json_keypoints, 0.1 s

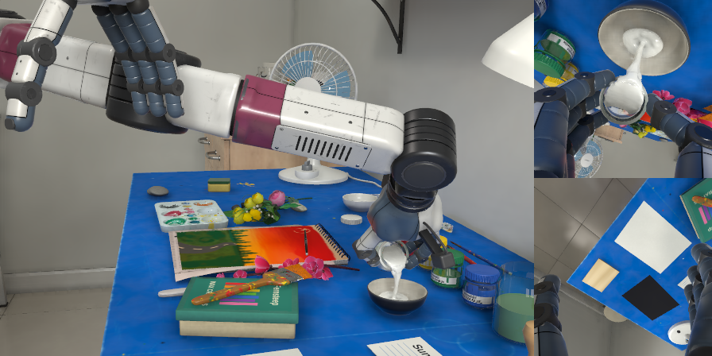R 535 82 311, 0 0 -100, 0 100 0, 126, tips 0 -75 145, 23 74 147, 0 74 147, -23 74 147. L 656 500 78, -34 57 -75, -65 -72 -25, 37, tips 0 28 145, 23 -17 146, 0 -26 146, -23 -19 147. Camera 933 -246 351, -54 81 -21, 83 56 1
{"right": {"points": [535.1, 81.5, 431.4, 535.1, 8.5, 311.4, 535.0, 154.6, 311.4], "thumb": [0.0, -75.3, 145.1], "index": [23.0, 73.6, 146.7], "middle": [0.0, 73.6, 146.7], "ring": [-23.0, 73.6, 146.7]}, "left": {"points": [697.0, 431.9, 168.3, 637.7, 479.7, 71.3, 674.8, 520.4, 85.3], "thumb": [0.0, 28.1, 144.5], "index": [23.0, -16.8, 146.1], "middle": [0.0, -26.5, 146.3], "ring": [-23.0, -19.4, 146.6]}}

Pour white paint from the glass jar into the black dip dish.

{"right": {"points": [535.1, 81.5, 431.3, 535.0, 8.5, 311.3, 535.0, 154.6, 311.3]}, "left": {"points": [700.9, 427.4, 161.7, 642.6, 484.7, 71.4, 670.4, 514.3, 82.0], "thumb": [0.0, 15.8, 141.5], "index": [23.0, -11.2, 144.4], "middle": [0.0, -20.3, 145.0], "ring": [-23.0, -11.8, 144.3]}}
